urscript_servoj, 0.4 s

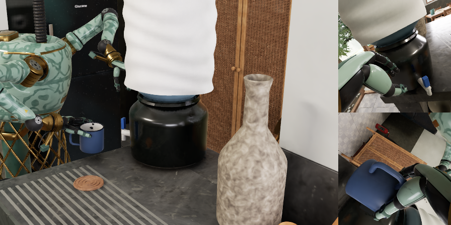R joints 46 114 86 129 -155 39 -46, 300 -245 99, 92 20 -33, -20 98 2, 73, tips 13 -7 104, 18 79 106, 3 79 106. L joints 129 28 61 130 44 39 -58, 372 -43 192, 8 -48 -87, -91 31 -26, 29, tips 13 -18 105, 17 -60 106, 4 -61 105. Torso joints 708. Camera 784 -1769 735, -13 93 -34, 99 14 1
servoj([0.7994, 1.9829, 1.4940, 2.2468, -2.6986, 0.6857, -0.8025]) # right
rq_move(23) # right
set_thumb([0.013, -0.007, 0.104]) # right
set_index([0.018, 0.079, 0.106]) # right
set_middle([0.003, 0.079, 0.106]) # right
servoj([2.2552, 0.4949, 1.0711, 2.2670, 0.7681, 0.6837, -1.0191]) # left
rq_move(162) # left
set_thumb([0.013, -0.018, 0.105]) # left
set_index([0.017, -0.060, 0.106]) # left
set_middle([0.004, -0.061, 0.105]) # left
set_torso([0.708])

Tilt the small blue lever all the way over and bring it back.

servoj([0.8189, 1.9944, 1.5001, 1.9591, -2.6423, 0.8541, -0.6980]) # right
rq_move(72) # right
set_thumb([0.013, 0.017, 0.107]) # right
set_index([0.018, 0.059, 0.105]) # right
set_middle([0.003, 0.067, 0.105]) # right
servoj([2.2577, 0.4970, 1.0709, 2.2695, 0.7692, 0.6837, -1.0196]) # left
rq_move(161) # left
set_thumb([0.013, -0.018, 0.104]) # left
